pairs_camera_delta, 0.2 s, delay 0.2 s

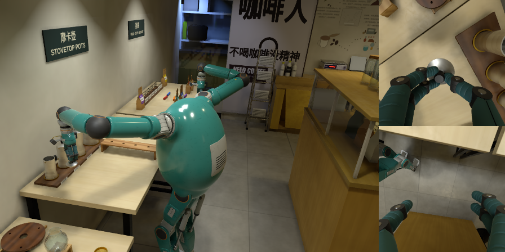R 77 -187 2061, -4 92 39, -6 -39 92, 100, tips 0 -60 145, 12 58 146, -12 58 147. L -580 162 1400, -4 93 38, -70 -29 65, 6, tips 0 11 145, 12 -14 146, -12 -10 147. Base. Camera 1734, 5 -92 -39

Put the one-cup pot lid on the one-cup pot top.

R: position x=+0 y=+0 z=+0 grip=+1 thumb thumb_x=+0 thumb_y=-1 thumb_z=+0 index index_x=+0 index_y=+0 index_z=+0 middle middle_x=+0 middle_y=+0 middle_z=+0 | L: position x=-84 y=-43 z=+22 rotation rx=-0.1 ry=+0.3 rz=+0.6 grip=-6 thumb thumb_x=+0 thumb_y=-8 thumb_z=-3 index index_x=+0 index_y=+6 index_z=-2 middle middle_x=+0 middle_y=+5 middle_z=-2
